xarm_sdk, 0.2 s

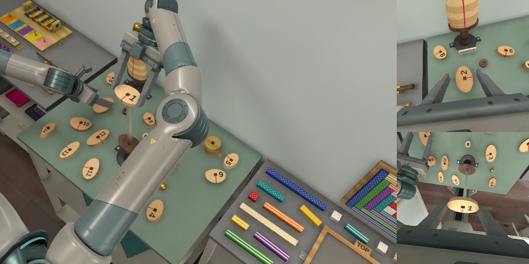R 560 10 354, -51 0 -86, 1 -100 0, 87. L 656 247 57, 59 -4 -81, -7 -100 0, 78. Base. Camera 51 -503 1199, 52 27 -81, 60 -79 13
right.set_servo_cartesian([559.9, 10.0, 354.4, -179.8, 30.9, 0.7])
right.set_gripper_position(577)
left.set_servo_cartesian([655.7, 246.5, 57.0, 179.8, -36.3, -3.9])
left.set_gripper_position(521)
base.move(0.0, 0.0, 0.0)

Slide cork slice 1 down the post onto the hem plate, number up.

right.set_servo_cartesian([559.8, 10.1, 354.4, -179.9, 31.0, 0.7])
right.set_gripper_position(505)
left.set_servo_cartesian([658.1, 247.9, 56.4, 180.2, -36.8, -2.8])
base.move(-0.1, -0.1, 0.0)
